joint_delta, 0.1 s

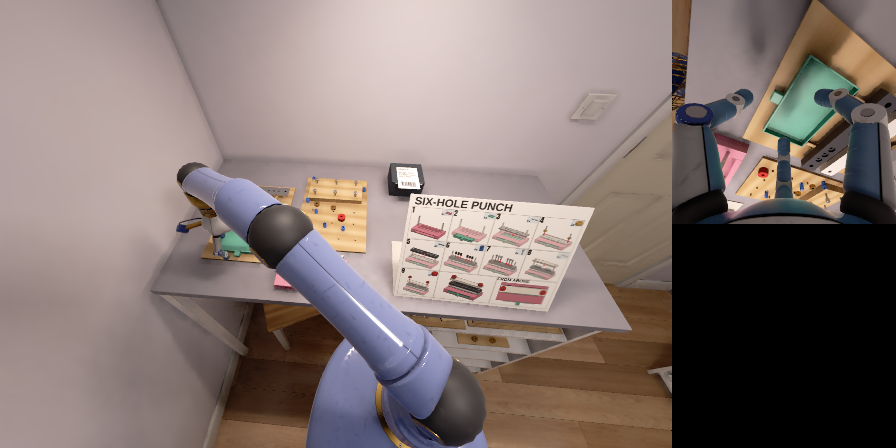R joints -58 58 -7 53 7 70 52, 421 504 68, 0 0 -100, 100 -2 0, 78, tips 0 -47 146, 40 23 147, -41 23 146. Torso joints 595. Base. Head 5 52. Camera 15 157 703, 62 5 -78, 8 -100 0

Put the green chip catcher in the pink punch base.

R500506501526501469497484t500510500i492495500m508495500 B500500500 E500499
